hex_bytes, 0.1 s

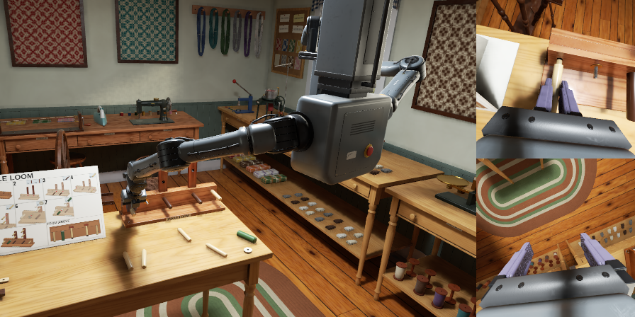R 515 406 1840, -13 99 7, -25 -10 96, 94. L -421 754 1449, -27 82 50, 89 0 46, 17. Base. Camera 836, 2 33 95, 100 -6 0

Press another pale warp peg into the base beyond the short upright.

8008008008008008000008258008137F780F80CFEF800800800
